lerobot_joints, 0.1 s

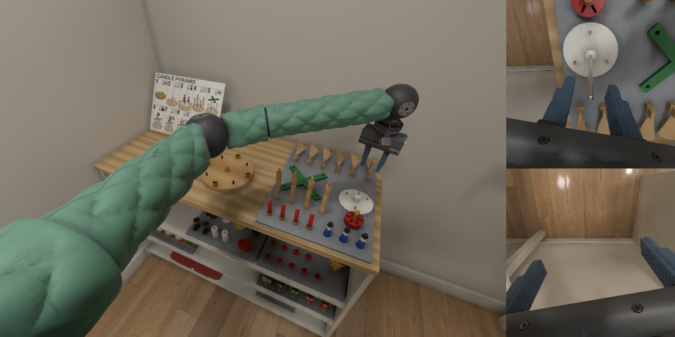R joints -44 84 61 109 91 -106 14, 549 -709 323, 0 0 -100, 0 100 0, 110. L joints 80 3 -79 82 77 -98 49, 763 -247 188, 0 0 -100, 47 88 0, 36. Torso joints 676. Base. Head 11 40. Camera 145 8 645, 75 15 -65, 19 -98 -1
{"right_j1.pos": -44.5, "right_j2.pos": 84.0, "right_j3.pos": 60.8, "right_j4.pos": 109.0, "right_j5.pos": 90.8, "right_j6.pos": -106.4, "right_j7.pos": 14.4, "right_grip.pos": 100, "left_j1.pos": 79.5, "left_j2.pos": 2.9, "left_j3.pos": -78.7, "left_j4.pos": 81.7, "left_j5.pos": 77.5, "left_j6.pos": -98.3, "left_j7.pos": 48.6, "left_grip.pos": 33, "t1.pos": 676.5, "forward.pos": 0.0, "left.pos": 0.0, "turn_left.pos": 0.0, "pan.pos": 11.2, "tilt.pos": 39.8}

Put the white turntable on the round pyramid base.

{"right_j1.pos": -44.5, "right_j2.pos": 84.0, "right_j3.pos": 60.8, "right_j4.pos": 109.0, "right_j5.pos": 90.7, "right_j6.pos": -106.4, "right_j7.pos": 14.4, "right_grip.pos": 100, "left_j1.pos": 78.2, "left_j2.pos": 2.9, "left_j3.pos": -79.6, "left_j4.pos": 81.4, "left_j5.pos": 76.3, "left_j6.pos": -97.3, "left_j7.pos": 47.9, "left_grip.pos": 33, "t1.pos": 676.7, "forward.pos": 0.0, "left.pos": 0.0, "turn_left.pos": 0.0, "pan.pos": 11.2, "tilt.pos": 39.8}
